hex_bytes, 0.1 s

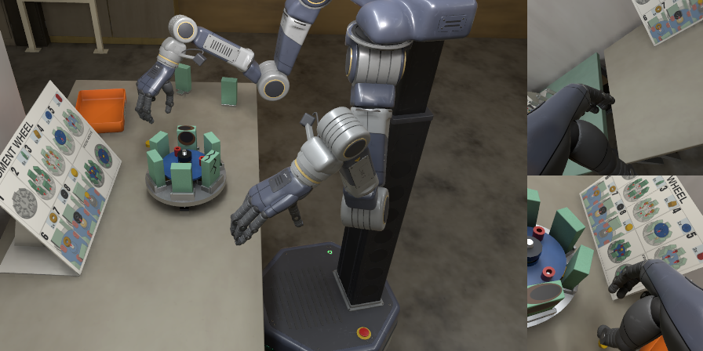R -258 825 1233, 0 100 1, -71 1 -71, 46, tips 15 16 124, 23 77 126, 7 77 125, -10 40 66, -21 39 60. L 34 713 704, 0 100 0, 98 0 22, 96, tips 15 12 123, 21 -106 124, 4 -106 125, -13 -107 122, -28 -104 102. Base. Camera 987, 2 64 77, 100 -4 0

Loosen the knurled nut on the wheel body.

8FF8077A37FC80C9BB8358008008008008008008008008008008008008008008007FC802801800800800000800800800800800800800800800800800800800800800800800800
